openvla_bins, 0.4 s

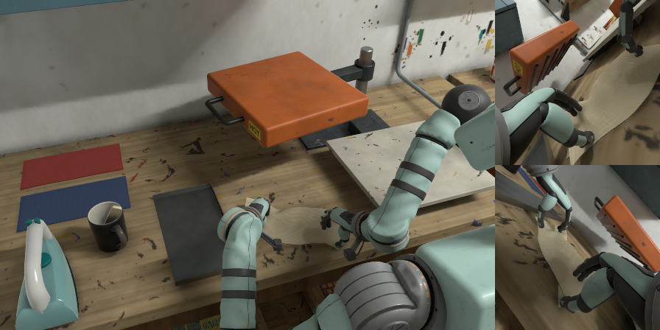R 202 166 1107, -13 60 79, -46 -74 49, 40, tips 12 13 104, 18 65 105, 3 66 105. L 37 141 1140, 10 51 85, -23 85 -48, 40, tips 12 -13 104, 18 -66 106, 3 -66 105. Camera 832, -1 -79 -61

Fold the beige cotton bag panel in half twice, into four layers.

134 127 132 128 128 128 126 128 128 128 128 128 128 128 128 128 128 128 128 128 128 128 148 129 128 128 128 128 128 128 128 128
